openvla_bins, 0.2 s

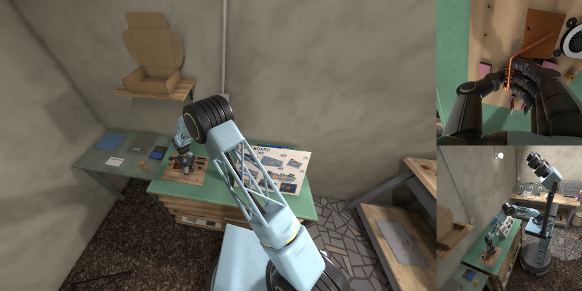R -215 171 1042, 0 68 73, -7 -73 68, 13, tips 0 -19 175, 30 12 178, 0 17 177, -30 15 178. Base. Head 15 48. Camera 1741, 0 -67 -74

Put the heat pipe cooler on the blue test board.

127 127 127 128 128 128 0 128 128 128 128 128 128 128 128 128 128 128 128 128 128 128 128 128
